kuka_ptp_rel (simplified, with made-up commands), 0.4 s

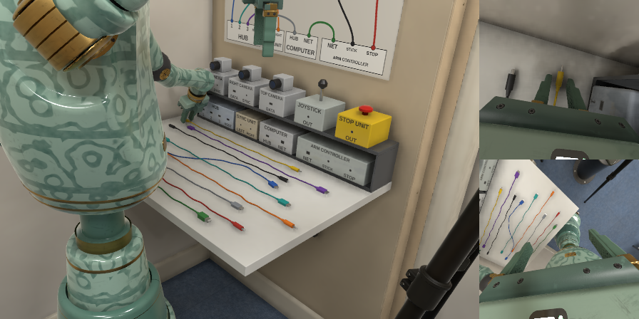R joints 132 10 -105 102 154 -91 110, 348 13 451, 0 0 -100, 0 -100 0, 110. L joints 12 41 36 39 18 -77 106, 187 774 16, -27 42 -87, 79 61 5, 29. Torso joints 439. Base. Camera 205 -860 611, 11 90 -43, 99 -10 4

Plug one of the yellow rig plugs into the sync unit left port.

L: PTP_REL {A1 -0.25, A2 -0.10, A3 0.25, A4 0.51, A5 0.15, A6 -0.44, A7 0.02}
L: GRIP(0.0)
